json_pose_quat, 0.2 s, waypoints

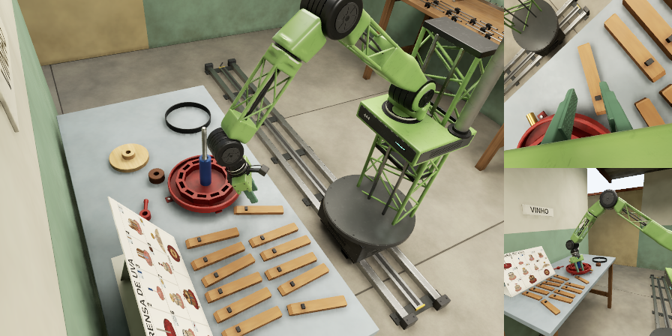R 825 137 872, -39 15 -91, 44 90 -5, 39. Base. Camera 1268 845 1819, -37 -61 -70, -89 45 7
{"arm": {"position": [0.825, 0.137, 0.872], "rotation": [0.214, -0.224, -0.951, -0.026], "gripper": 0.039}, "base": [0.000, 0.000, 0.000]}

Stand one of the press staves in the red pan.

{"arm": {"position": [0.808, 0.153, 0.855], "rotation": [0.298, -0.195, -0.932, -0.063]}}
